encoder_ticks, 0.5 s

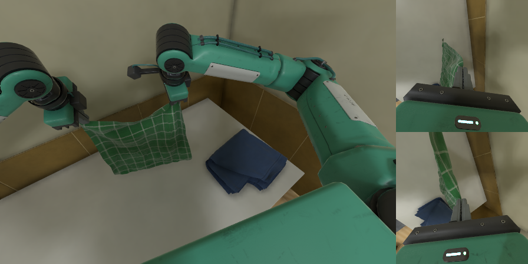R joints 83 33 -70 116 67 -103 -15, 569 -102 1196, 41 0 -91, 91 2 41, 2. L joints 75 39 -59 119 66 -105 154, 569 157 1197, 41 -4 -91, 91 -8 41, 1. Torso joints 754. Base. Head -20 49. Camera 129 -26 1542, 62 -23 -75, -34 -94 0
2990,2422,1255,3372,2813,882,1876,2,2898,2492,1374,3403,2796,857,3796,1,754,0,0,2048,1820,2602

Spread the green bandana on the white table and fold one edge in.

3012,2419,1226,3377,2823,897,1910,3,2894,2506,1377,3411,2799,862,3786,3,757,0,0,2048,1819,2602
